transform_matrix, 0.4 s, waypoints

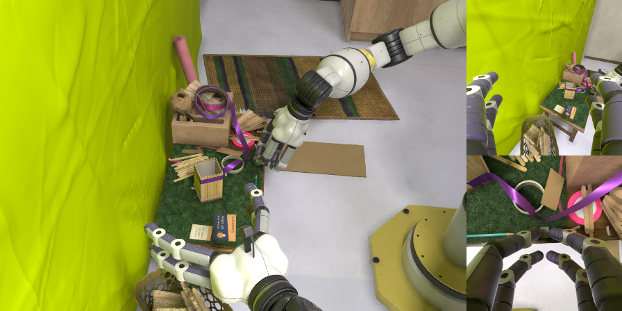R 713 -29 15, 34 7 -94, 22 -97 0, 17, tips 29 -20 234, 29 23 235, -29 16 233, -29 -14 233. L 703 572 388, 74 -63 -22, -65 -76 -1, 202, tips 29 117 235, 29 -117 234, -29 -117 234, -29 117 234. Camera 454 1201 1244, 21 -68 -70, -94 -33 3
right matrix: 0.915 0.222 0.336 0.713 0.210 -0.975 0.074 -0.029 0.344 0.003 -0.939 0.015; gripper: 0.017; thumb: 0.029 -0.020 0.234; index: 0.029 0.023 0.235; middle: -0.029 0.016 0.233; ring: -0.029 -0.014 0.233
left matrix: 0.161 -0.654 0.739 0.703 -0.157 -0.757 -0.635 0.572 0.974 -0.014 -0.224 0.388; gripper: 0.202; thumb: 0.029 0.117 0.235; index: 0.029 -0.117 0.234; middle: -0.029 -0.117 0.234; ring: -0.029 0.117 0.234

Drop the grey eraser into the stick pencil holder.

right matrix: 0.894 0.317 0.317 0.717 0.301 -0.948 0.101 -0.021 0.333 0.006 -0.943 0.044; gripper: 0.001; thumb: 0.029 -0.016 0.233; index: 0.029 0.015 0.233; middle: -0.029 0.013 0.232; ring: -0.029 -0.012 0.232
left matrix: 0.161 -0.654 0.739 0.703 -0.157 -0.756 -0.635 0.572 0.974 -0.014 -0.224 0.388; gripper: 0.180; thumb: 0.029 0.103 0.235; index: 0.029 -0.101 0.235; middle: -0.029 -0.101 0.235; ring: -0.029 0.101 0.235
